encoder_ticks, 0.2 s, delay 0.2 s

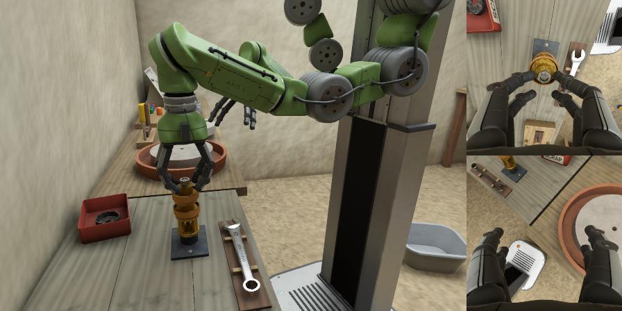R joints 32 -30 14 148 155 148 169, 328 -192 185, 46 35 -82, 50 -86 -9, 126, tips 18 -74 147, 18 74 147, -18 74 147, -18 -74 147. L joints -7 8 55 52 117 152 119, 560 141 161, 0 0 -100, -100 8 0, 28, tips 19 22 147, 18 -22 146, -18 -21 146, -18 21 147. Torso joints 747. Base. Camera 670 680 425, -35 -87 -36, -93 37 -1
2407,1705,2205,3731,3811,3735,3973,126,18,-74,147,18,74,147,-18,74,147,-18,-74,147,1972,2136,2671,2638,3375,3776,3401,28,19,22,147,18,-22,146,-18,-21,146,-18,21,147,747,0,0,2048

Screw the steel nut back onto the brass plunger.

2407,1705,2213,3730,3801,3749,3966,126,18,-74,147,18,74,147,-18,74,147,-18,-74,147,1965,2118,2650,2703,3306,3855,3825,14,19,16,147,18,-12,146,-18,-17,146,-18,16,147,744,0,0,2048
